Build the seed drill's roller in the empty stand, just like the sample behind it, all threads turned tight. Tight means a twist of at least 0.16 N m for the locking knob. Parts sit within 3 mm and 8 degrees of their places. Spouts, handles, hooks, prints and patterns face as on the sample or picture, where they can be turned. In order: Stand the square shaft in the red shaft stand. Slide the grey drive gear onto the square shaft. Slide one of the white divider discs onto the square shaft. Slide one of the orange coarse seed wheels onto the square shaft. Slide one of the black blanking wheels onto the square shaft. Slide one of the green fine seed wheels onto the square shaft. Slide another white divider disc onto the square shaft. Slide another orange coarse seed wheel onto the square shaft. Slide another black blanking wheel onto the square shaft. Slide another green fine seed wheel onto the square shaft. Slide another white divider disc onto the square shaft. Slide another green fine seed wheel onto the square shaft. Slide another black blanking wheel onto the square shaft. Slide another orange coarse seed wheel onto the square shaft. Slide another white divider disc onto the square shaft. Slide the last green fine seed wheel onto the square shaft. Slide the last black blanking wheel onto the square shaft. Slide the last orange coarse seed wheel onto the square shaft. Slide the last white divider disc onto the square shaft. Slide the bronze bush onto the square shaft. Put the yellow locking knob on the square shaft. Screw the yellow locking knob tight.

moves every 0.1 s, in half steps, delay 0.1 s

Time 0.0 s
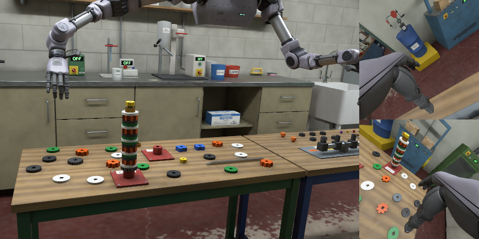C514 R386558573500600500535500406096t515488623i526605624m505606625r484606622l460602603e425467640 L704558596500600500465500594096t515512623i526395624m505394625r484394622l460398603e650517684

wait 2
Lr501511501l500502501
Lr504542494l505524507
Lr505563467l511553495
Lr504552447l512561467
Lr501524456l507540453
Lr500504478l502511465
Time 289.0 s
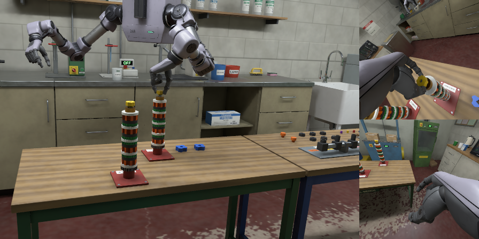C514 R328542677545589495481505402040t515509624i524584626m505543574r489540566l473538559e339529773 L480552585500600500599500484014t514474624i522435626m505455563r488458556l472460552e529529650

L504500501500402500500t500501500i500499500
L503500502500398500500
L502500501499400502500t501505500i501496500m500500501r500500501
L502500501499398502500t501504500i501495499m500501505r500501505l500501504
L501502503500398500500m500500506l501502505
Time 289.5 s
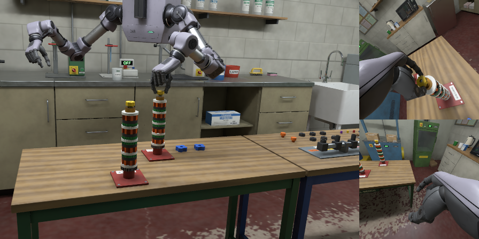C514 R328542677545589495481505402040t515509624i524584626m505543574r489540566l473538559e339529773 L481552585500600500581500559018t514477624i522431626m505455563r488458556l472460552e541532661

L501502503500398500500i500498500m500500506r500501505l501502506
L501502503498396499500m500500506r500501505l500501504
L502500504499398497500m500501505r500501505l500500503
L499502504501398498500i500501500
L498502503501396498500r500500502
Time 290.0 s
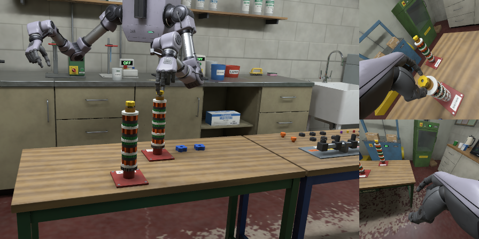C514 R328542677545589496481505402040t515509624i524584626m505543574r489540566l473538559e339529773 L481552586499600499496501600021t515479624i523428626m505457573r489460565l473463559e510550671

L497502505502396497500m500500501
L497502505502406497500
L498502503502438497500
hold
L499500502
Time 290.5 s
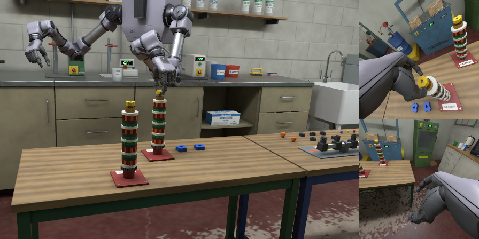C514 R328542677545589495481505402040t515509624i524584626m505543574r489540566l473538559e339529773 L481552586500600499437500577021t515479624i523429626m505457574r489460566l473462559e489549670

L497500501
Lt501499500i500502500
L500502500500502500500t500496500i499505500
L500502500500506500500
L500502500500510500500t500496500i500505500
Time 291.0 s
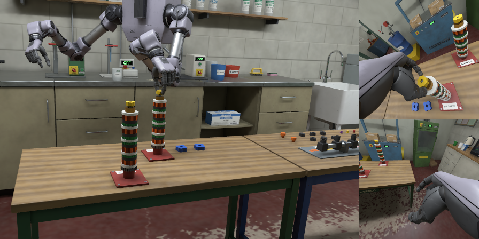C514 R328542677545589496481505402040t515509624i524584626m505543574r489540566l473538559e339529773 L481552586500600500438500578016t515476624i522433626m505457574r489460566l473462559e488549670

L500502500502518501500t500497500i499505500
L501500498502552501500t500497500i499505500
L501500496500590500500i500504499
L502500497500614500500t501492498i499509497m500500498r500500498l500500498
L499500497500618500500t501485496i499515494m500500497r500500497
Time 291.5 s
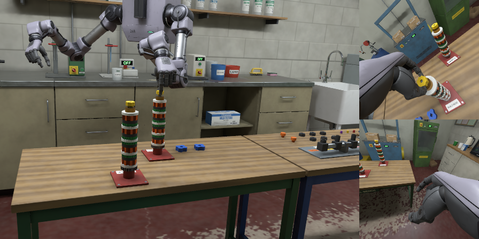C514 R328542677545589496481505402040t515509624i524584626m505543574r489540566l473538559e339529773 L481553586501600500488500599013t515474624i522436626m505457574r489460566l473462559e505550672

L498500499499620502500t501483495i499516494m500500497l500500497
L498498499501622503500t501483495i499517494m500500497r500500497
L498498499502620504500m500500497r500500497l500500498
L498498499502620504500m500500497l500500498
L498498499501620503500t503484496m500500497r500500497l500500498
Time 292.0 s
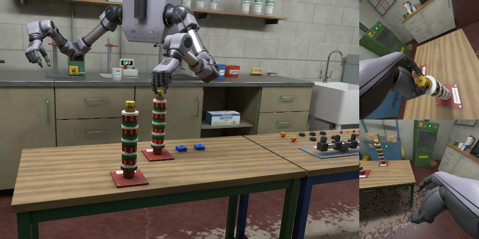C514 R328542677545589495481505402040t515509624i524584626m505543574r489540566l473538559e339529773 L480553585501600500580499560011t514473624i522436625m505457569r489460561l473462555e539534663

L498498499501620503500
L496498499501618503500m500500497r500499497l500499498
L496498499502610501500
L497498501502574501500m500500497r500499498l500499498
L497498501
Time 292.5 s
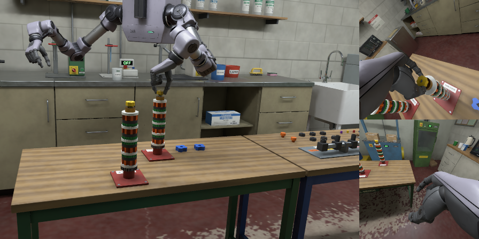C514 R328542677545589495481505402040t515509624i524584626m505543574r489540566l473538559e339529773 L479553585500600500596500473011t514473624i522436625m505457565r488459557l473461553e526528648

L502498501
Lm500499499r500499499l500499499
Lt502488497i499513496
L500498500500496500500t501496499i500504499
L501498498500488500500t500501500i500499500m500501501r500501501l500501501
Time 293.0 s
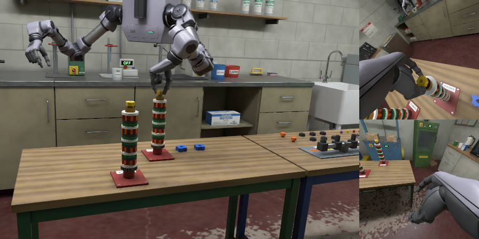C514 R328542677545589496481505402040t515509624i524584626m505543574r489540566l473538559e339529773 L479553585500600500596500471012t514473624i522436626m505456563r488458556l472460551e526528648

L503498499500454500500
L504500498500420500500t500501500
L504502501500402500500t500501500i500499500
L502502501500396500500t500503500i500498500
L502500501500396500500t500505500i500496500
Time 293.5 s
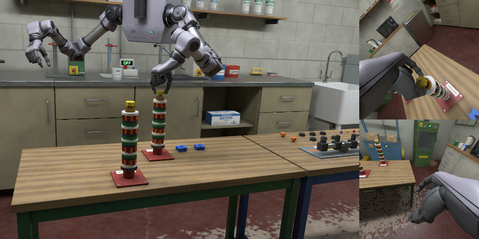C514 R328542677545589496481505402040t515509624i524584626m505543574r489540566l473538559e339529773 L480553585501600501597499526015t514475624i522434626m505457564r488459557l473461552e537530655

L502500501497398501500t500503500i500496499
L501500503497400501500i500497500m500500502r500500502l500500502
L501500503500396500500t501499500m500500506r500501505l500501504
L502502504500394500500m500500506r500501506l500501505
L501502503501396498500m500500506r500501506l500501505
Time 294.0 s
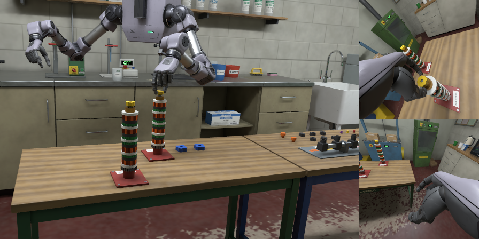C514 R328542677545589496481505402040t515509624i524584626m505543574r489540566l473538559e339529773 L481552585499600500531500595020t514478624i523429626m505457569r489460561l473462556e524545669

L499502504501398498500m500500505r500500504
L499502504502400497500r500500503
L499502504502398497500
L497500505502404497500
L495500504499436497500
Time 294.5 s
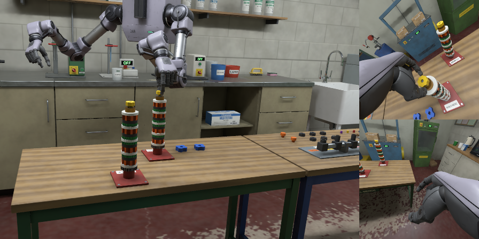C514 R328542677545589496481505402040t515509624i524584626m505543574r489540566l473538559e339529773 L481552586499600500445500583020t515478624i523429626m505457574r489460566l473463559e491549671

hold
hold
L498500499503500499500
L498500499
hold
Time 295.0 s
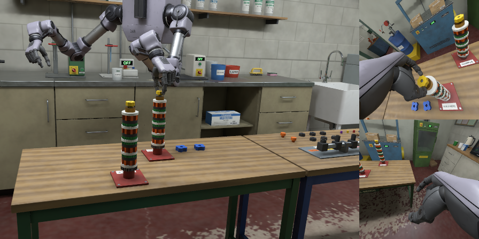C514 R328542677545589495481505402040t515509624i524584626m505543574r489540566l473538559e339529773 L481552586500600500436500577020t515478624i523429626m505457574r489460566l473463559e488549670

hold
hold
L500502500
L499504502
hold
hold
